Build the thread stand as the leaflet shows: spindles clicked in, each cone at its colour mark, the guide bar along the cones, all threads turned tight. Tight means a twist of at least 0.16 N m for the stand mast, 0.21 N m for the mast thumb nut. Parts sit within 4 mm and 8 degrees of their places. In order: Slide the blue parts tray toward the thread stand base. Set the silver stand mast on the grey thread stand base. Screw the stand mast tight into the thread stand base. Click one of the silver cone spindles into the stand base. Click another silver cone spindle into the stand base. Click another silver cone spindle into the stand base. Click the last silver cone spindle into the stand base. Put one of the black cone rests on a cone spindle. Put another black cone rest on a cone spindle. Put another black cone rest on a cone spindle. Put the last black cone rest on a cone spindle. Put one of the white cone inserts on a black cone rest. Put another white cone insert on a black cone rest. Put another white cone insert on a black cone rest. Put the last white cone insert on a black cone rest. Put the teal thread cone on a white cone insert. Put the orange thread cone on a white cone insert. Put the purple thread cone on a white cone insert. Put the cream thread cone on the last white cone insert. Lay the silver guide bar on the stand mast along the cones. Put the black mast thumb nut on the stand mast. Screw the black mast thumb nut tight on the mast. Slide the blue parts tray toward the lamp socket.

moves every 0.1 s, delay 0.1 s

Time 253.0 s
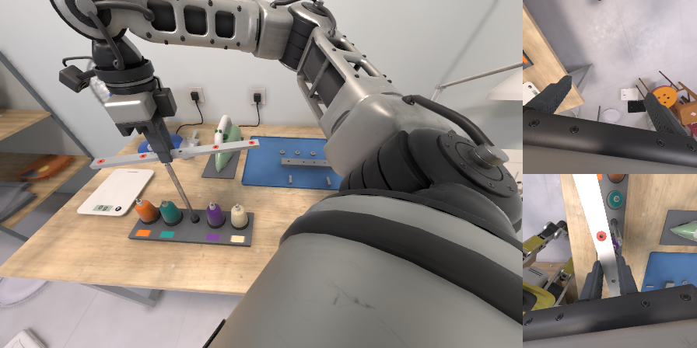C545 R454556319501600500481500598021e520511346 L374533217500600500436500423110e413486157 E449545

hold
hold
hold
hold
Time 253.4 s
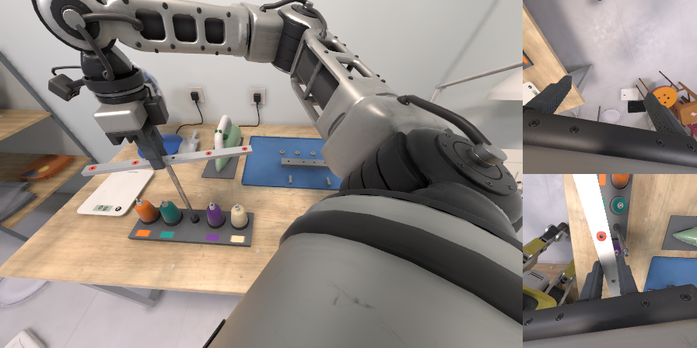C545 R452557317500600500480500598021e517512345 L374533217500600500436500423110e413486157 E449545

hold
R494497504
R488495508
R485494509
R485494509
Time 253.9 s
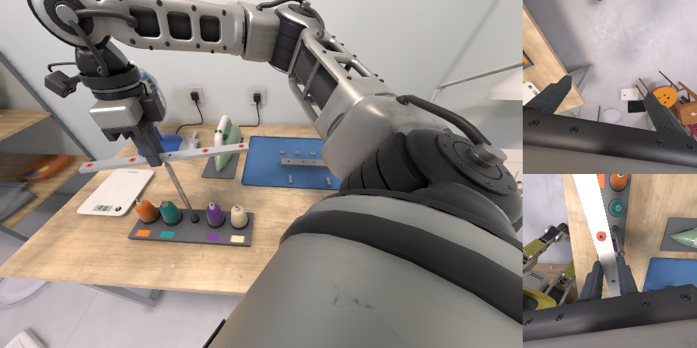C545 R449556319500600500480500598021e516512345 L374533217500600500436500423110e413486157 E449545

R487495508
R490496506
hold
hold
